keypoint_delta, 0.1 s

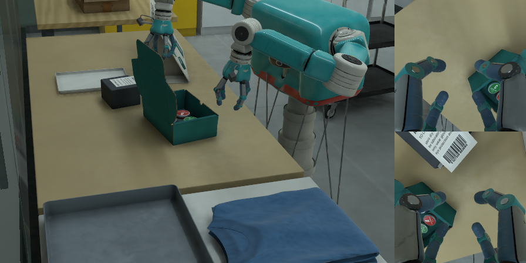R -120 654 1908, -8 98 -15, 90 14 41, 55, tips 0 -34 123, 34 0 123, 0 34 123, -34 0 123. L 111 649 1492, -17 99 0, -85 -14 -51, 56, tips 0 35 123, 35 0 123, 0 -35 123, -35 0 123. Base. Camera 1629, 1 45 89, 100 -2 0

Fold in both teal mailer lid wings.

R456499486508489460484505506t500500500i501500500m500501500r500500500 L456504473481491532488501482t500501501i500500500m500499500r501500500 B500500500
